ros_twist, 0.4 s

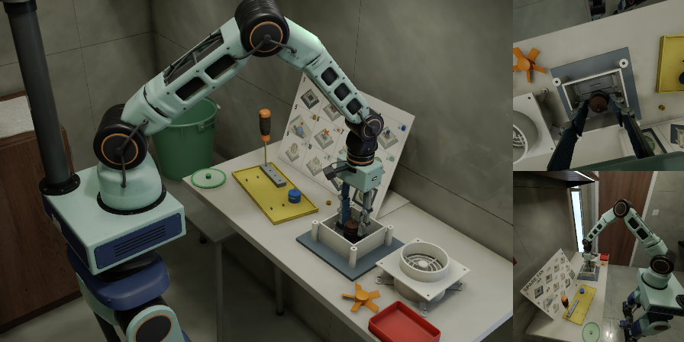R 506 -224 75, 0 0 -100, -3 100 0, 50. Base. Camera -381 -992 955, 51 67 -54, 80 -61 0

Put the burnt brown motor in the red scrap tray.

twist: {linear: {x: 0.000, y: 0.000, z: 0.000}, angular: {x: 0.00, y: 0.00, z: 0.00}}
gripper: {position: 0.010}
cmd_vel: {linear: {x: 0.000, y: 0.000}, angular: {z: 0.000}}
